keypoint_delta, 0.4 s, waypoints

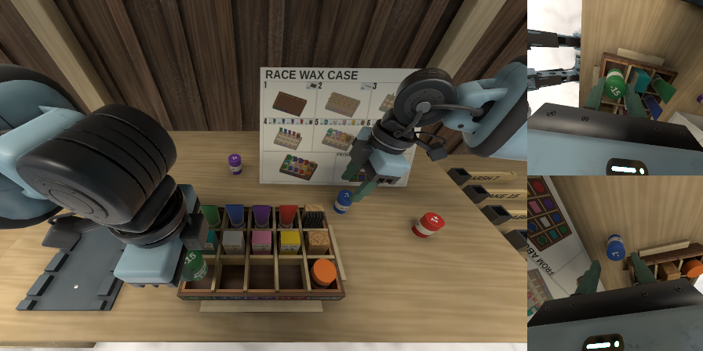R 201 332 277, -17 99 0, 0 0 -100, 54. L -118 309 107, -1 100 0, 0 0 100, 35. Base. Head 0 47. Camera 423, 0 73 68, 100 0 0

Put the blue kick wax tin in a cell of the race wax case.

R499513497 L500517502502500494502500503 B500500500
